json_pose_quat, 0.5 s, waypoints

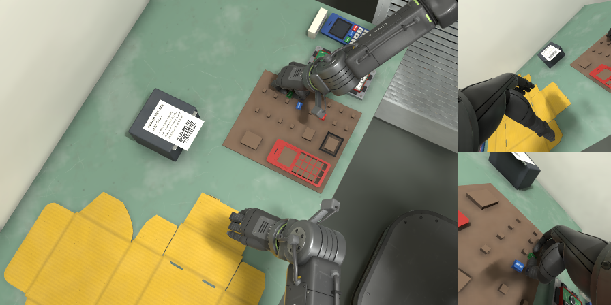R 598 -158 808, 1 0 -100, 100 4 1, 5, tips 14 27 90, 15 52 92, 5 36 62, -8 34 55, -18 32 50. L 484 176 1011, 0 0 -100, -100 0 0, 81, tips 13 10 103, 18 -89 104, 3 -90 105, -11 -90 102, -24 -88 86. Camera 378 309 2010, 22 -22 -95, -88 -47 -9
{"right": {"position": [0.598, -0.158, 0.808], "rotation": [0.005, 0.694, 0.720, 0.005], "gripper": 0.005, "thumb": [0.014, 0.027, 0.090], "index": [0.015, 0.052, 0.092], "middle": [0.005, 0.036, 0.062], "ring": [-0.008, 0.034, 0.055], "little": [-0.018, 0.032, 0.050]}, "left": {"position": [0.484, 0.176, 1.011], "rotation": [0.001, 0.707, -0.707, -0.001], "gripper": 0.081, "thumb": [0.013, 0.010, 0.103], "index": [0.018, -0.089, 0.104], "middle": [0.003, -0.090, 0.105], "ring": [-0.011, -0.090, 0.102], "little": [-0.024, -0.088, 0.086]}}

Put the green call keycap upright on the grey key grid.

{"right": {"position": [0.597, -0.158, 0.804], "gripper": 0.004, "thumb": [0.014, 0.029, 0.090], "index": [0.015, 0.050, 0.092], "little": [-0.018, 0.032, 0.049]}}
